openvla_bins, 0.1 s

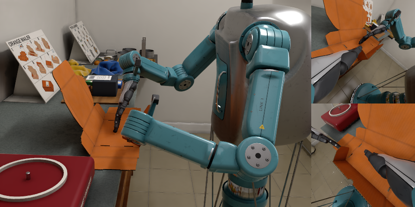R -53 44 1229, 63 75 -18, -77 61 -17, 29, tips 55 104 74, 27 143 97, 4 153 103. L 8 102 1028, 66 25 71, 75 -10 -66, 30, tips 56 -104 74, 27 -143 97, 5 -153 102. Base. Camera 1317, 4 -94 -33

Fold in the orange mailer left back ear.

128 128 128 128 128 128 71 128 128 128 128 128 128 128 128 128 128 128 128 128 128 128 77 128 128 128 128 128 128 128 128 128 128 128 128
